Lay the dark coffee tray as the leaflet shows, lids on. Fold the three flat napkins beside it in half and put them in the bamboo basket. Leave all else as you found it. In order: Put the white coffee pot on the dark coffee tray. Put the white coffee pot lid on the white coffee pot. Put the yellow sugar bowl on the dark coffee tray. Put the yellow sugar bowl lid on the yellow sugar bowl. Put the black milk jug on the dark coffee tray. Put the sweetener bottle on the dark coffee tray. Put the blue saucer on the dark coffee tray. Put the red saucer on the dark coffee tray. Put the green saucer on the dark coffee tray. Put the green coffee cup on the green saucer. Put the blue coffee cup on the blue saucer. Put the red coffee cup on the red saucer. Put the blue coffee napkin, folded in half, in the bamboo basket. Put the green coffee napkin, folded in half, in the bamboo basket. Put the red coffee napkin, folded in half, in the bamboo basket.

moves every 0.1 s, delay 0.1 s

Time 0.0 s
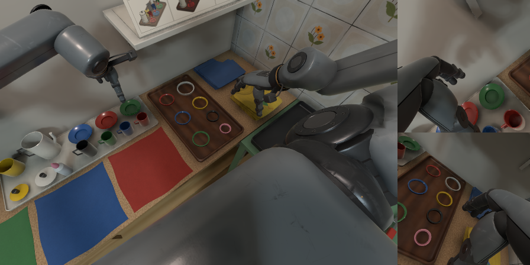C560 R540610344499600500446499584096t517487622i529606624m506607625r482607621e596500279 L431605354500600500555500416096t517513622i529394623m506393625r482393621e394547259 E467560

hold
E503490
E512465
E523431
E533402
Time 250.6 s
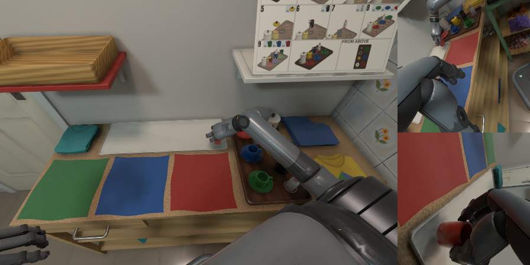C548 R522646378492582557403508476039t516518624i526574625m506572625r487542557e591607282 L408606255500600500421499439096t517513622i529394623m506393625r482393621e404591166 E472548

R501499501500518500500
R501499501500518499500
R500499501500518499500
R501499501501519500500
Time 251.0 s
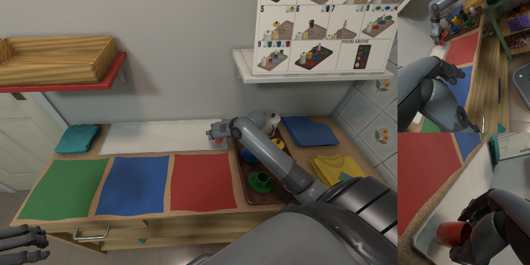C548 R523645378510582556400508506039t516518624i526574625m506572625r487542557e585613275 L408606255500600500421499439096t517513622i529394623m506393625r482393621e404591166 E472548

R501498502501519500500
R501499501500518499500
R501499502500518499500
R501499502500519499500
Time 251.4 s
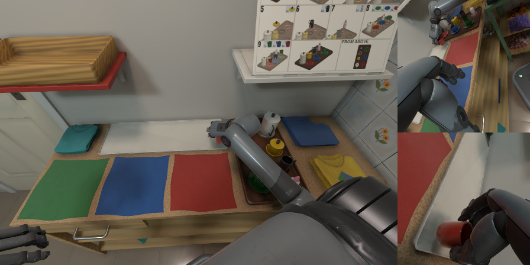C548 R524645379523582553405507530039t516518624i526574625m506572625r487542557e579618272 L408606255500600500421499439096t517513622i529394623m506393625r482393621e404591166 E472548

R501499502500518499500e474511495
R502499502500518500500
R502498503501518500500
R503499503500518499500
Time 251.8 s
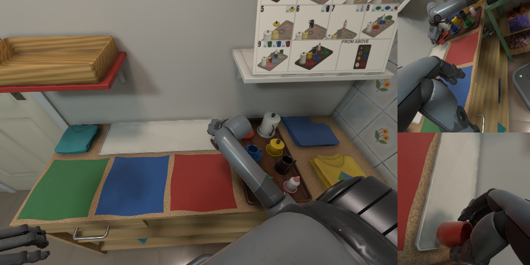C548 R525644380536582544417507555039t516518624i526574625m506572625r487542557e568622270 L408606255500600500421499439096t517513622i529394623m506393625r482393621e404591166 E472548

R504499504500518499500
R505499505500519499500t503515497r500501499e485502507
R506498505500519499500e493500511
R508498506500518499500e493499512
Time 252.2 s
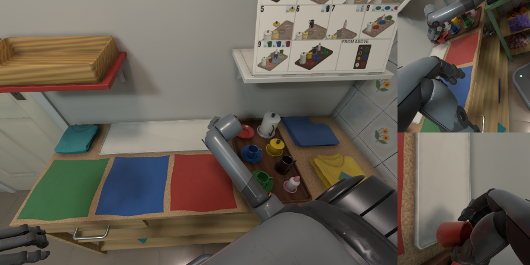C548 R528644381548582531438507578039t517518623i526574625m506572625r486543556e559624273 L408606255500600500421500439096t517513622i529394623m506393625r482393621e404591166 E472548

R509498507500518500500e489500511
R509498507500518500500e490499513
R509498506500518499500e496497516
R509498506500518499500t500515498e495496517
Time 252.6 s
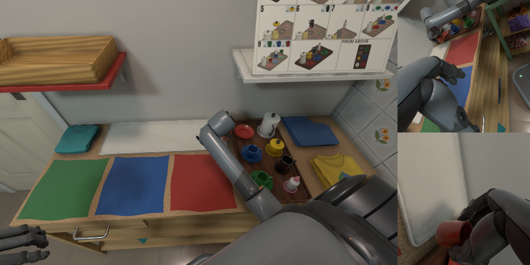C548 R531643383554582518459507591039t518518623i526574625m506572625r486543556e556623277 L408606255500600500421500439096t517513622i529394623m506393625r482393621e404591166 E472548

R509498507500519499500
R509499507500519500500
R509498506500518500500
R509498506500518499500
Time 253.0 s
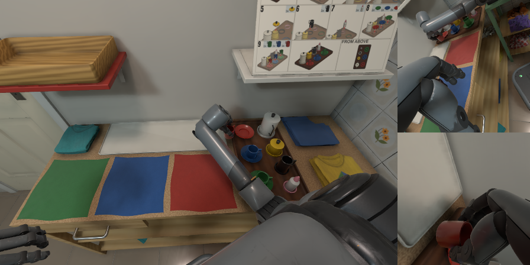C548 R535642386557582503486507599039t517518623i526574625m506572625r486543556e552622284 L408606255500600500421499439096t517513622i529394623m506393625r482393621e404591166 E472548

R510498507500518499500
R511499508500518500500
R513499508500518500500
R515499509501518499500
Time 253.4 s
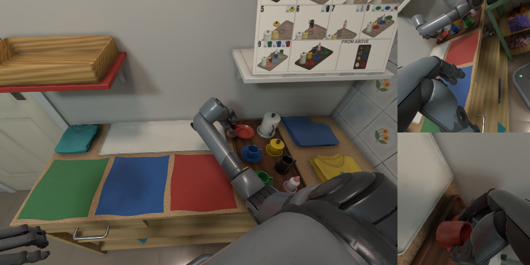C548 R540642388556582487513507599039t517518624i526574625m506572625r486543556e546620291 L408606255500600500421500439096t517513622i529394623m506393625r482393621e404591166 E472548

R519499511501518499500
R521499512501518499500
R522500513502517500500
R521502512502514500500
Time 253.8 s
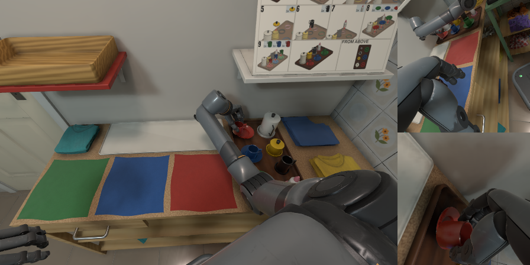C548 R547641392550582473540506592039t517518624i526574625m506572625r486543556e543615299 L408606255500600500421500439096t517513622i529394623m506393625r482393621e404591166 E472548

R520504510501511499500
R515505506500508499500
R511505504500504500500
R506503502
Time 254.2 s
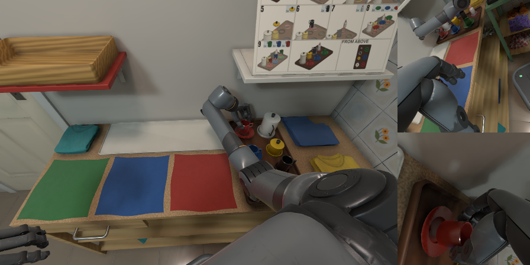C548 R556643396545582465556504583039t517518624i526574625m506572625r486543556e543611306 L408606255500600500421500439096t517513622i529394623m506393625r482393621e404591166 E472548

hold
R500501500500500500500
R500500500
hold
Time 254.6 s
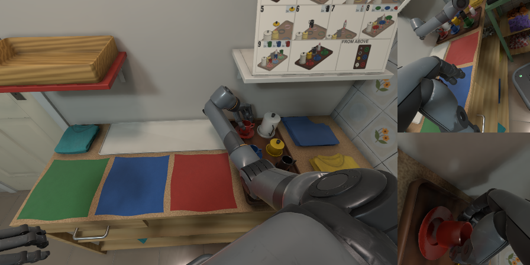C548 R557644397545582465557504582039t517518624i526574625m506572625r486543556e543611306 L408606255500600500421500439096t517513622i529394623m506393625r482393621e404591166 E472548

R500501500501500500500
R500502500
R500503499501500501500
R500504499502500502500
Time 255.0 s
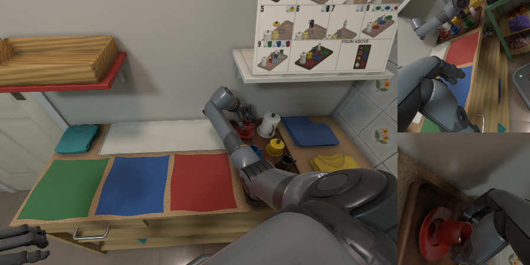C548 R557645397544583466557504582039t517518624i526574625m506572625r486543556e543611306 L408606255500600500421500439096t517513622i529394623m506393625r482393621e404591166 E472548

R500505500502500502500
R500505500502500502500
R500506500
R500506500
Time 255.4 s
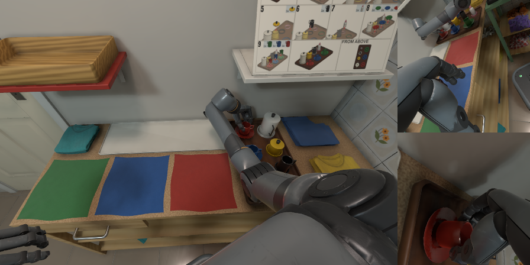C548 R557647397542585468556503583039t517518624i526574625m506572625r486543556e543612305 L408606255500600500421500439096t517513622i529394623m506393625r482393621e404591166 E472548

R500506500
R500505500
R501505499
R501505499
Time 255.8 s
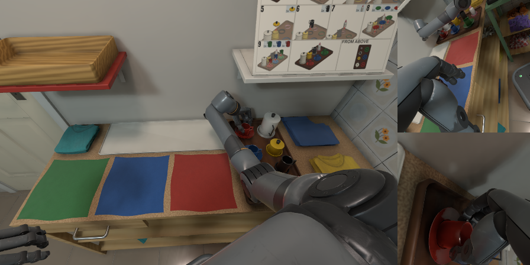C548 R557649397542585468556503583039t517518624i526574625m506572625r486543556e543612304 L408606255500600500421500439096t517513622i529394623m506393625r482393621e404591166 E472548

R500504500
R500500500
hold
hold
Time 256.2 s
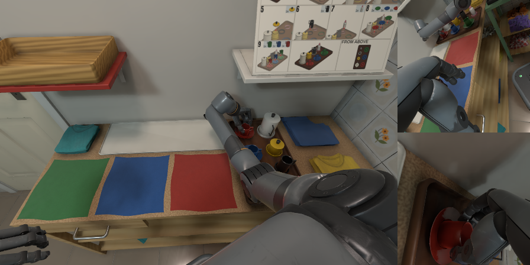C548 R557650397542585468556503583039t516518623i526574625m506572625r486543556e543612304 L408606255500600500421500439096t517513622i529394623m506393625r482393621e404591166 E472548

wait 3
Rt502511499i500494499m500496499
Rt501503500i500498500m500499500
Rt500499500i500501500m500501500
Rt500499500i500502500m500501500
Rt500498500i500502500m500502500
Rt500498500i500502500m500503500
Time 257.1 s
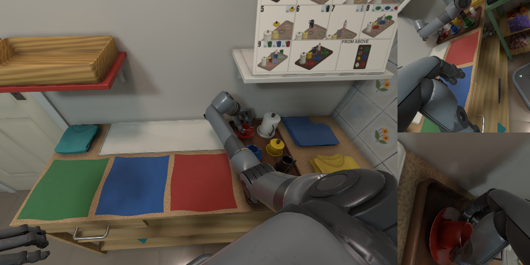C548 R557650397542585468556503583043t516515624i526576625m506574625r486543556e543612304 L408606255500600500421500439096t517513622i529394623m506393625r482393621e404591166 E472548

Rt500494500i501506500m500508500r500499502
Rt501490500i501511500m500512500r500498506
Ri501511500m500512500r500497507
Rt501495500r500498506
Ri500502500r500500505
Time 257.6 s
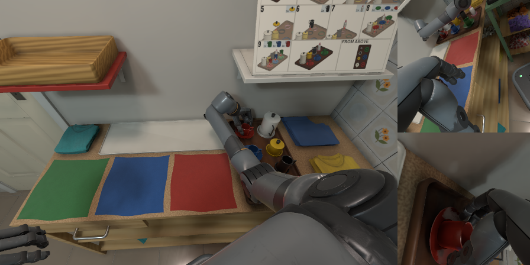C548 R557650397542585468556503583062t517507624i527586625m506585625r487541561e543612304 L408606255500600500421500439096t517513622i529394623m506393625r482393621e404591166 E472548

hold
hold
Rr500500501
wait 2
R499493499
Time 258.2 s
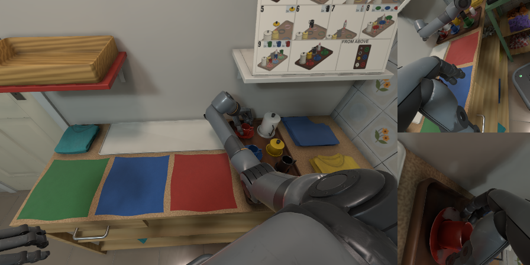C548 R557650397542585468556503583067t517505624i527588625m506588625r487540566e543612304 L408606255500600500421500439096t517513622i529394623m506393625r482393621e404591166 E472548

R496485498
R491477496500499500500
R486474492501497500500
R477479486502494501500
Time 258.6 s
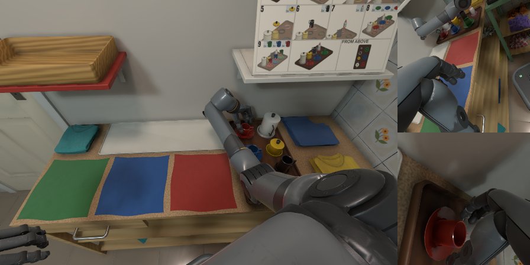C548 R555644396542585469556503583067t517505624i527588625m506588625r487540566e543613304 L408606255500600500421499439096t517513622i529394623m506393625r482393621e404591166 E472548

R470487480503490502500
R467492477504489502500
R467493477504489502500e504512476
R469493479503489502500e513508484
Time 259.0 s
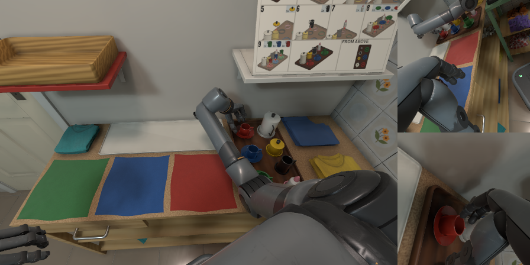C548 R543638388544587478545500589067t517505624i527588625m506588625r487540566e541618295 L408606255500600500421499439096t517513622i529394623m506393625r482393621e404591166 E472548

R474495482503491501500e518505490
R486498490502495501500e512502496
R495500497
hold
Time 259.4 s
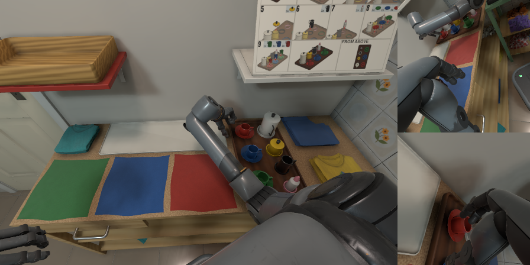C548 R532635381544589489532496595067t517505624i527588625m506588625r487540566e547620290 L408606255500600500421500439096t517513622i529394623m506393625r482393621e404591166 E472548

hold
hold
R498498501501498501500
R492495504504492503500e509500498
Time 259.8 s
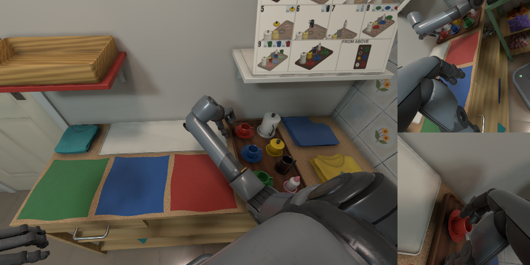C548 R532635381544589488533496594067t517505624i527588625m506588625r487540566e547620290 L408606255500600500421500439096t517513622i529394623m506393625r482393621e404591166 E472548

R482491506508484505500e518501496
R469487504511476508500e525501492
R455483497512469511500e531500489
R442481484512463514500e536498487
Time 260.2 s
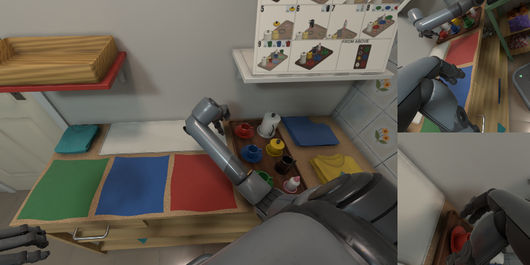C548 R524632384538592507511488599067t517505624i527588625m506588625r487540566e554621288 L408606255500600500421500439096t517513622i529394623m506393625r482393621e404591166 E472548

R433480467511460516500e539497484
R431480450508460518500e538495484
R435481439504462519500e536493484
R446483436501467518500e531492486
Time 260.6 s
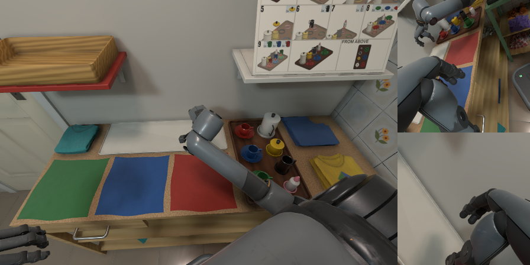C548 R492623368500593536456468584067t517505624i527588625m506588625r487540566e573618280 L408606255500600500421500439096t517513622i529394623m506393625r482393621e404591166 E472548

R460485442500474515500e525492488
R475489458499483510500e517494492
R488494478499491506500
hold
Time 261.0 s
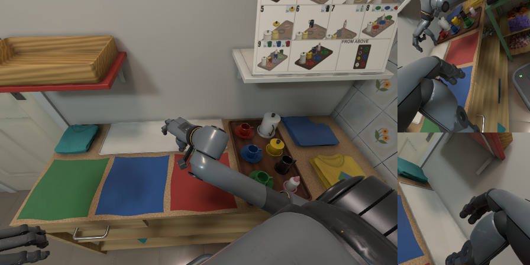C548 R477617348473591532438458566067t517505624i527588625m506588625r487540566e579616277 L408606255500600500421500439096t517513622i529394623m506393625r482393621e404591166 E472548

R499500500
hold
hold
hold
